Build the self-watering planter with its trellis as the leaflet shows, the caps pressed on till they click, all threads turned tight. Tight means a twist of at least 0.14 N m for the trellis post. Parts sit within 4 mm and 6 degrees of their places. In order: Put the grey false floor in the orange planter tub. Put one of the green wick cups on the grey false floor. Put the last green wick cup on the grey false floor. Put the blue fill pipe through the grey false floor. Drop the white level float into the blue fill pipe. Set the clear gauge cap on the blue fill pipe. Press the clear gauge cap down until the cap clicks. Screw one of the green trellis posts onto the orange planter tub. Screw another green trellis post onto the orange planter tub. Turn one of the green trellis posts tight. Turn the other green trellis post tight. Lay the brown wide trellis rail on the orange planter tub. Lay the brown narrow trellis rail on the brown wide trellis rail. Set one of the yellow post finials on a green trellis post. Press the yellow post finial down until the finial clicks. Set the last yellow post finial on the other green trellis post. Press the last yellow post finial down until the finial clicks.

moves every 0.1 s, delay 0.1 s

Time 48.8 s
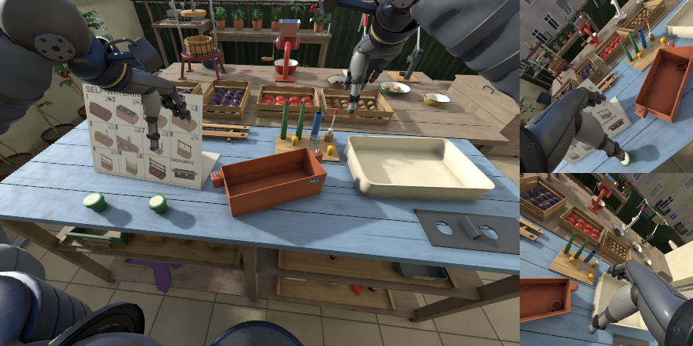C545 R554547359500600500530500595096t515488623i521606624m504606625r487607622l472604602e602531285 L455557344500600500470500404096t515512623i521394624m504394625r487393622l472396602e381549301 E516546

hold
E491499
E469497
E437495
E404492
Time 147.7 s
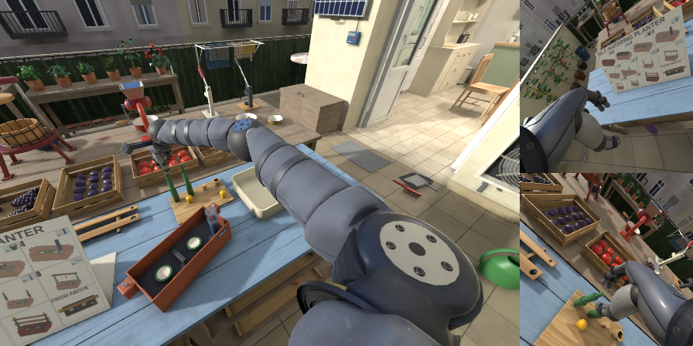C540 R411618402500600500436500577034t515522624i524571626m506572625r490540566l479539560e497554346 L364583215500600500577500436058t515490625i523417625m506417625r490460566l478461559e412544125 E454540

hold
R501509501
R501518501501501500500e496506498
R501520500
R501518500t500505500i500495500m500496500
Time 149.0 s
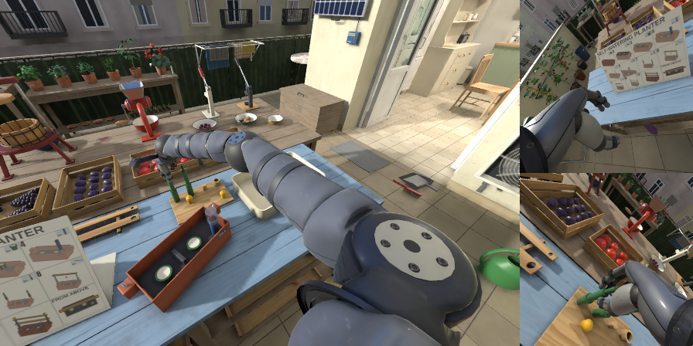C540 R412630402500600501436499577013t515532625i524559626m506560626r490540566l479539560e495561344 L364583215500600500577500436058t515490625i523417625m506417625r490460566l478461559e412544125 E454540

Ri499500499m500494500
Rt501508498i499494498m500498499
Rt501515497i499491498m500498498r500500497l500500498
Rt501517496i499491498m499497497
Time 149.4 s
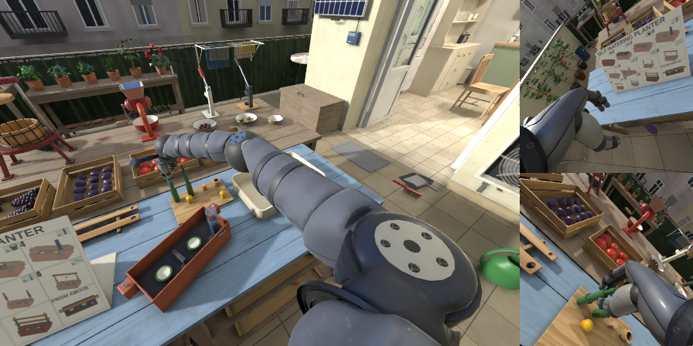C540 R412630402500600501436499577011t515531624i524558626m507557626r490540566l479539560e495560344 L364583215500600500577500436058t515490625i523417625m506417625r490460566l478461559e412544125 E454540

R500498500m499495497r500500497l501500497
R500490500r500500497
R500479499i497490497r500500497l501501498
R501468491500498499500r500500497l500500498
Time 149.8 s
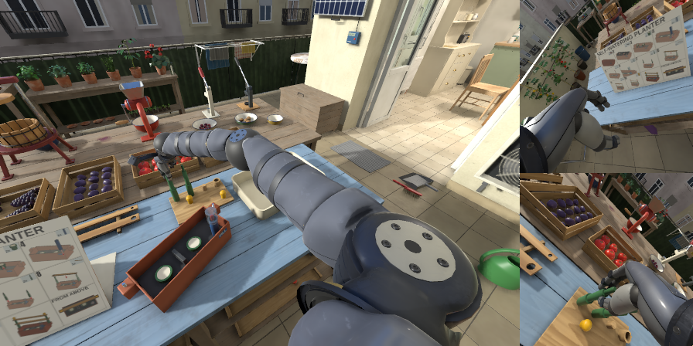C540 R412627402500600501436499577009t514533625i525558626m506557625r490540562l479539556e496559344 L364583215501600500577500436058t515490625i523417625m506417625r490460566l478461559e413544125 E454540

R500463480499495499500t503515495i497490496m500494497r500500497l500500498
R500467466499493500500t503517494i498489495l500500498e518469510
R500476455500492500500t504519494i498488495m500493497r500501497l500501498e521471508
R500483449500492499500l500501498e516474504
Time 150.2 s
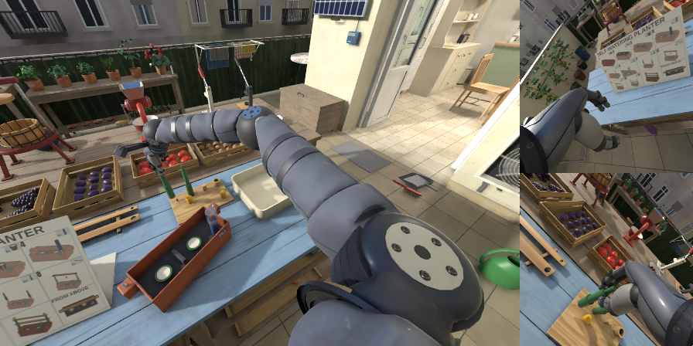C540 R411613391500600500430500572009t514534624i525558626m506557625r490540559l479540554e502548348 L364583215501600500577500436058t515490625i523417625m506417625r490460566l478461559e412544125 E454540

R500485447499492499500l500501498
R500485447499492500500r499501499
R500486448499492500500
R500486447499491499500
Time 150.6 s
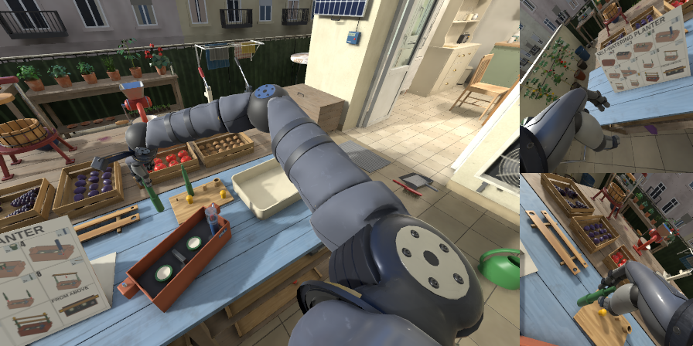C540 R411606368500600500422500563009t514534624i525558626m506557625r490541557l478541552e508538350 L364583215501600500577500436058t515490625i523417625m506417625r490460566l478461559e412544125 E454540

R499486447499491499500r500502499l500501499e499485496
R499485447500492500500e496483494
R499485447500492500500e493485493
R499485448499492499500e492487493
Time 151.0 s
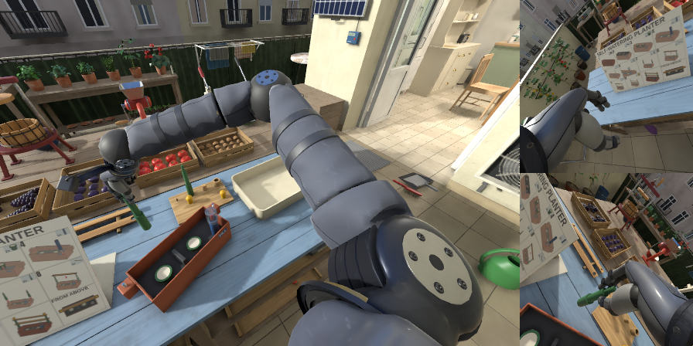C540 R410599344501600501415500552009t514534624i525558626m506557625r490543556l478542551e508531348 L364583215501600500577500436058t515490625i523417625m506417625r490460566l478461559e412544125 E454540

R500486448499492499500e490488492
R500487448500492499500e488488490
R499490449500492500500e486490489
R499499457499493500500e487495491
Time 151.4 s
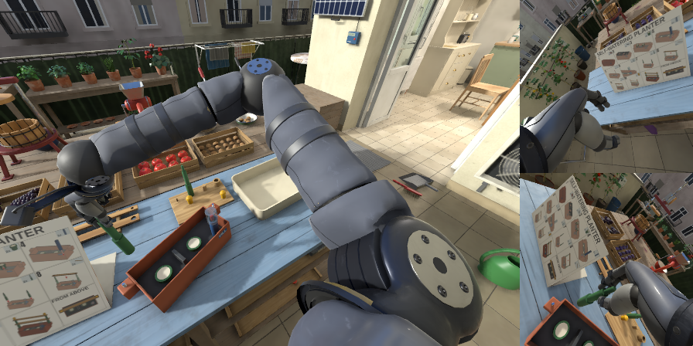C540 R409594321502600501409501541009t514534624i525558626m506557625r490543556l478542551e504526344 L364583215501600500577500436058t515490625i523417625m506417625r490460566l478461559e412544125 E454540

R500508468499494500500
R500512483
R500512495
R501510501500499500500
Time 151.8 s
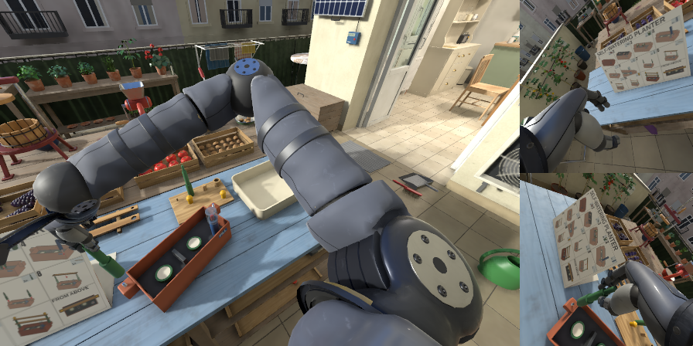C540 R409597309501600500406501535009t514534624i525558626m506557625r490543556l478542551e499526342 L364583215501600500577500436058t515490625i523417625m506417625r490460566l478461559e413544125 E454540

R501506501
R500503500
hold
hold
